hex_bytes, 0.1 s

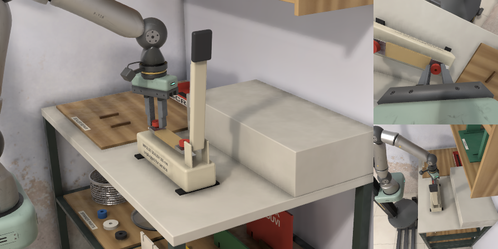R -98 545 1462, 0 100 0, -81 0 58, 25. Base. Camera 645, -1 36 93, 100 4 0

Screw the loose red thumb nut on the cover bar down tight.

8008008008017FF706A26800800800
